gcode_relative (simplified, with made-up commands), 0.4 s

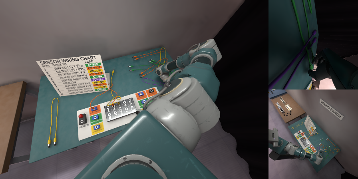R 96 -463 16, -46 61 -64, -82 -57 6, 11, tips 15 29 124, 15 66 125, 6 43 74, -10 40 66, -21 39 60. Base. Head -44 64. Camera 97 -50 720, 32 -30 -90, -70 -72 0

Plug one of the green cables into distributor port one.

G91 G1 X-0.3 Y-0.1 Z-4.9 A0.0 B0.0 C0.0 S9.5
M100 (thumb) 0.7 3.4 -0.6
M100 (index) 0.8 -2.8 -0.3
